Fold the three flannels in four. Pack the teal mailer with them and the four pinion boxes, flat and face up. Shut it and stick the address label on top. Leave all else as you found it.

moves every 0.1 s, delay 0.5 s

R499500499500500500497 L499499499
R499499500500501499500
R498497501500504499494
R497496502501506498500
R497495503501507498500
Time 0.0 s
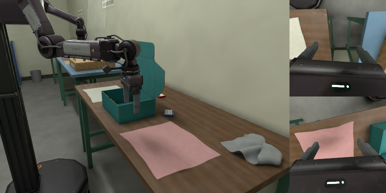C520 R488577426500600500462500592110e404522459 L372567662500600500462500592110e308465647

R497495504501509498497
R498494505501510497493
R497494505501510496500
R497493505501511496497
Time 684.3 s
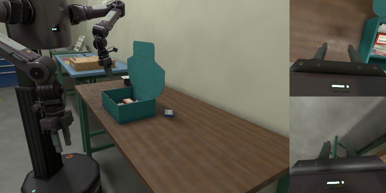C520 R428608402512599491526505596040e359494401 L444579562519597512552500414059e455473611

hold
L499499501500500500496
R499497501 L499497501
R499492501e501496500 L500493501e500493500
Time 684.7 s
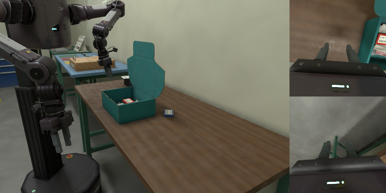C520 R428608401512599491526505596040e360494401 L444580562519597512551500414049e454473612

R500485501e502488501 L500486501e500486499
R499479501e502481500 L499479501e500480500
R499474501e500480500 L499475501e499478501
R499476501e500481500 L499477501e499479501
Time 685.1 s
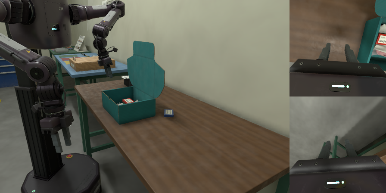C520 R428608401512599491526505596040e360494401 L444579562519597512551500414040e454473612

R499479501e502482500 L499480501e500481500
R500480501e503482500 L499481501e500482500
R500482501e503483500 L499483501e500483500
R500485502e503486501 L499486502e501485500
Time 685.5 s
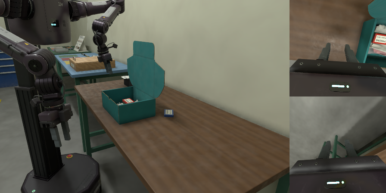C520 R428600401512599491526505596040e359489401 L444572562519597512551500414040e454467612

R499481501e502483501 L499482502e501482500
R498478501e502479500 L499478501e500479500
R499479501e503481500 L499480501e500481500
R499481501e503483500 L499482501e500483500
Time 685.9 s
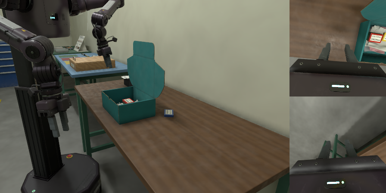C520 R428591401512599491526505596040e358480401 L444563562519597512551500414040e454458612

R499484501e504485501 L499485501e501485499
R500490501e505488501 L499491501e502488498
hold
R499500502
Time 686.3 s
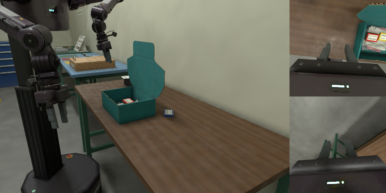C520 R428583401512599491526505596040e358472401 L444554562519597512551500414040e454450612

hold
hold
hold
B500499502
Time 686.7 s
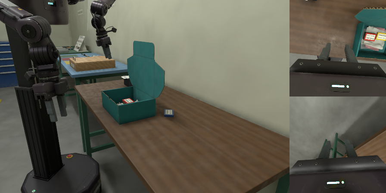C520 R428578401512599491526505596040e359465401 L444549562519597512551500414040e454443612

B501495507
B502490516
B503484525
B504479532
B505475539
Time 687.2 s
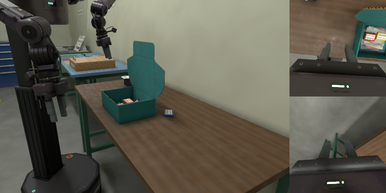C520 R428578401512599491526505596040e359465401 L444550562519597512551500414040e454443612

B506470547
R499499500 B507466554
B508462560
B509459564
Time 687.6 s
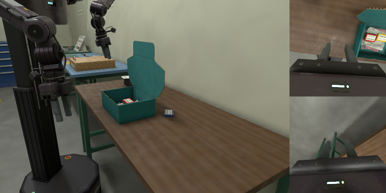C520 R434578401512599492522505597040e365465398 L442550563519597512555500417040e450443612

B510456569
B511454573
B511452577
B512450579
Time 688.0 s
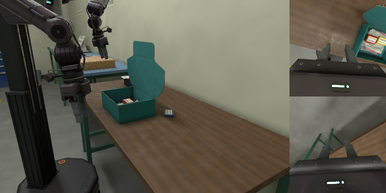C520 R451578400513599494508505600040e384465387 L437549561517597515567500425040e438443612

B512449580
B512449581
B512450581
B512450579
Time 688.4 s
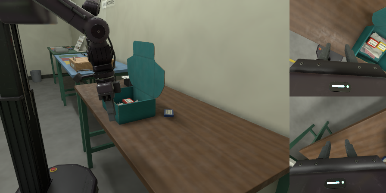C520 R477578404514599497487505599040e414465377 L429549558513597518581500441040e420443608

B511451577
B511453574
B510456570
B509459566
